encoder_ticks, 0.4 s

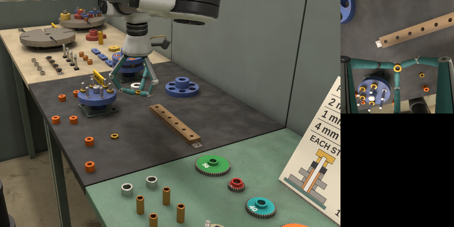R joints 82 44 -101 123 75 -79 -125, 471 -118 60, 0 1 -100, -90 -44 0, 18, tips 0 -15 166, 14 8 166, -13 8 167. Torso joints 436. Base. Camera -199 -910 524, 64 63 -44, 71 -71 1
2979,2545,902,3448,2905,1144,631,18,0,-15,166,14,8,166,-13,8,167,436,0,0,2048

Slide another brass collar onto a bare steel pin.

2984,2422,908,3513,2906,1110,623,3,0,-12,165,10,6,165,-9,5,165,436,0,0,2048
